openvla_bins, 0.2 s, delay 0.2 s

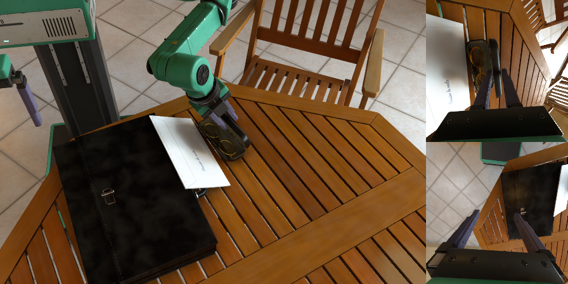R -366 -36 768, 0 63 78, 99 -12 10, 80. L 36 -51 1015, 36 37 86, 74 -68 -2, 22. Camera 1556, 0 -63 -78

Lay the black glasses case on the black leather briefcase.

128 128 128 128 128 128 255 123 131 125 126 125 130 92
